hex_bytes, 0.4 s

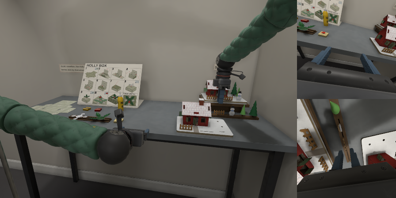R 382 240 808, -1 100 -1, -19 -1 -98, 22. L -55 297 573, 18 26 95, 98 0 -19, 92. Base. Camera 334, 0 28 96, 100 0 0

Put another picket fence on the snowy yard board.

81C7E28D3800800800CDF8018007FC80080080029A800800800
